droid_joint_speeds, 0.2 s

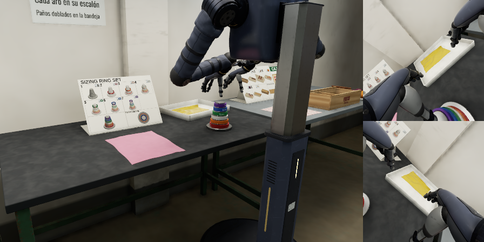R joints 5 64 -35 126 24 -50 44, 431 -256 190, 9 2 -100, 96 26 9, 96, tips 15 -12 123, 21 106 124, 4 106 125, -13 107 122, -27 101 104. L joints 39 7 -82 108 -2 -101 81, 405 -77 189, 8 0 -100, -100 1 -8, 96, tips 15 12 123, 21 -105 125, 4 -106 125, -13 -107 122, -27 -101 104. Torso joints 869. Base. Camera -677 933 453, 78 -57 -28, -59 -81 1

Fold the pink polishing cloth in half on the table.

[0.04, -0.03, -0.02, -0.04, 0.03, -0.01, -0.04, 0.00, 0.000, 0.000, 0.000, 0.000, 0.000, 0.000, 0.000, 0.000, 0.000, 0.000, 0.000, 0.000, 0.000, 0.000, 0.000, 0.01, 0.00, 0.02, -0.03, 0.02, 0.03, -0.01, 0.00, 0.000, 0.000, 0.000, 0.000, 0.000, 0.000, 0.000, 0.000, 0.000, 0.000, 0.000, 0.000, 0.000, 0.000, 0.000, 0.000, -0.136, 0.000, 0.00]
